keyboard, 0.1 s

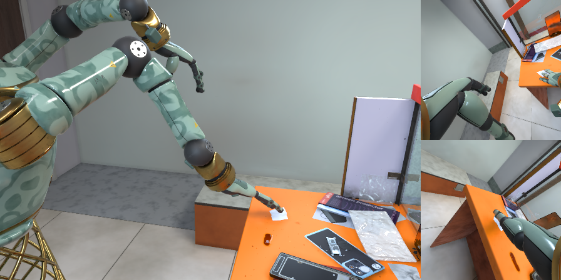R 66 407 632, 0 100 0, 96 0 27, 24, tips 47 87 63, 22 118 84, 3 129 86. L -64 143 749, 0 100 0, -81 0 -59, 81, tips 13 10 103, 18 -89 104, 3 -89 105. Camera 1070, 0 33 94, 100 1 0

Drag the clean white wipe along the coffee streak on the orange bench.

-
